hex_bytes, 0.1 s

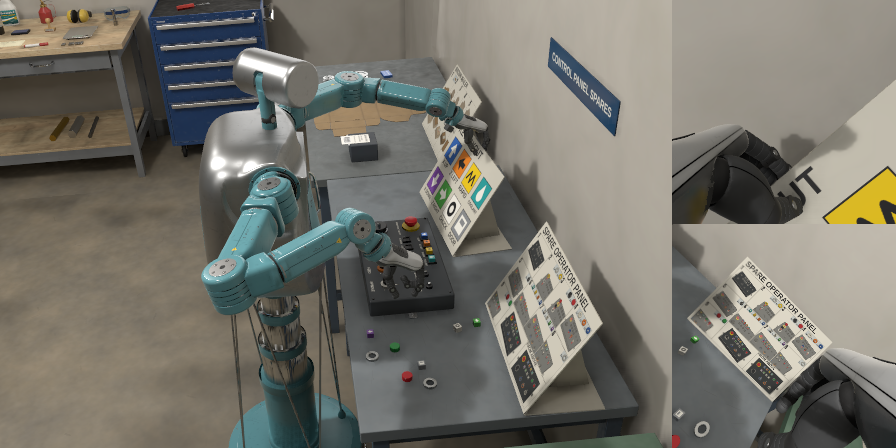R 96 986 1290, 0 100 0, 100 0 8, 14, tips 15 26 124, 15 67 125, 7 43 74. L 393 1054 2101, 14 99 3, -97 14 -20, 2, tips 14 -39 124, 24 -56 125, 6 -55 125. Base. Camera 1304, -3 53 85, 100 6 0

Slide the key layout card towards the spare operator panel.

800800800800800800DAB8008008008008008008008008008D28267FD7FD7F47A1FFF8008008008008008008048147F5800800800
